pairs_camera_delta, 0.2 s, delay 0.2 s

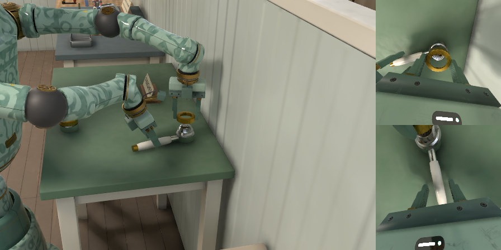R -111 43 1249, 32 71 63, 48 46 -75, 50. L -6 -32 1272, -5 87 49, 100 5 0, 59. Camera 1548, 5 -87 -49

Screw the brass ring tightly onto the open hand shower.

R: position x=-1 y=+13 z=+7 rotation rx=+0.0 ry=+0.1 rz=+0.0 | L: position x=+0 y=+0 z=+0 grip=-10
